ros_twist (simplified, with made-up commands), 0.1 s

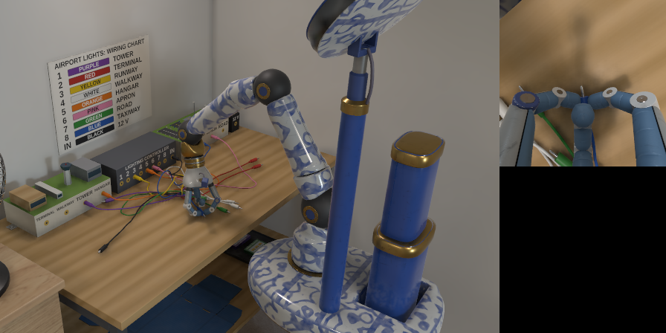R 431 38 4, -29 13 -95, 88 44 -21, 15, tips 0 -11 134, 12 9 133, 18 -10 95. Base. Camera -513 1217 960, 49 -74 -46, -82 -57 4

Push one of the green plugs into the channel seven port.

twist: {linear: {x: -0.042, y: 0.079, z: 0.000}, angular: {x: 0.00, y: 0.00, z: -0.34}}
gripper: {position: 0.001}
thumb: {thumb_x: 0.000, thumb_y: 0.000, thumb_z: 0.000}
index: {index_x: 0.000, index_y: 0.000, index_z: 0.000}
middle: {middle_x: 0.000, middle_y: 0.000, middle_z: 0.000}
cmd_vel: {linear: {x: 0.000, y: 0.000}, angular: {z: 0.00}}
